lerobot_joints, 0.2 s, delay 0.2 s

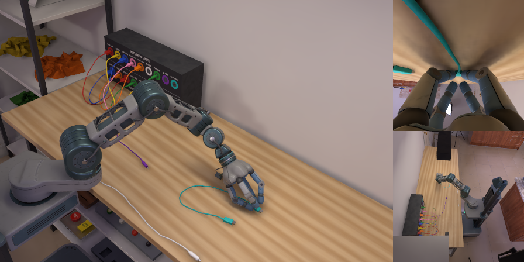R joints 44 -18 52 85 48 11 -2, 528 -565 28, -5 -79 -62, 68 -48 56, 19, tips 0 -21 160, 22 0 159, 0 17 158, -17 0 158. Torso joints 573. Base. Camera -324 -940 1026, 63 48 -62, 64 -77 5
{"j1.pos": 44.4, "j2.pos": -17.7, "j3.pos": 52.3, "j4.pos": 84.6, "j5.pos": 47.8, "j6.pos": 11.5, "j7.pos": -1.6, "grip.pos": 12, "thumb_x.pos": 0.0, "thumb_y.pos": -21.4, "thumb_z.pos": 159.7, "index_x.pos": 22.0, "index_y.pos": 0.0, "index_z.pos": 159.4, "middle_x.pos": 0.0, "middle_y.pos": 16.6, "middle_z.pos": 157.7, "ring_x.pos": -16.8, "ring_y.pos": 0.0, "ring_z.pos": 157.8, "t1.pos": 572.5, "forward.pos": 0.0, "left.pos": 0.0, "turn_left.pos": 0.0}

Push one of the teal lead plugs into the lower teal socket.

{"j1.pos": 44.4, "j2.pos": -17.5, "j3.pos": 52.8, "j4.pos": 84.3, "j5.pos": 47.6, "j6.pos": 11.4, "j7.pos": -1.6, "grip.pos": 12, "thumb_x.pos": 0.0, "thumb_y.pos": -19.4, "thumb_z.pos": 155.5, "index_x.pos": 18.2, "index_y.pos": 0.0, "index_z.pos": 154.7, "middle_x.pos": 0.0, "middle_y.pos": 18.7, "middle_z.pos": 154.9, "ring_x.pos": -18.0, "ring_y.pos": 0.0, "ring_z.pos": 154.9, "t1.pos": 572.4, "forward.pos": -0.1, "left.pos": 0.0, "turn_left.pos": 0.0}
